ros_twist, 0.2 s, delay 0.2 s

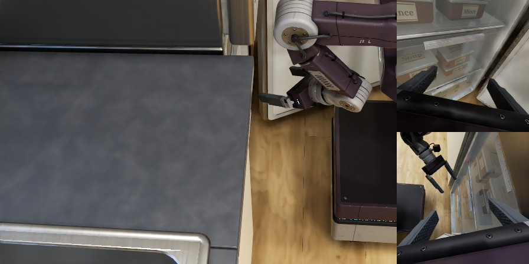R 366 -177 510, 29 56 -78, 90 12 42, 110. L 384 38 228, 66 -54 -53, -64 -77 0, 110. Camera 352 1167 1541, 14 -59 -80, -99 -11 -9

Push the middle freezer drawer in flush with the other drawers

finished: true
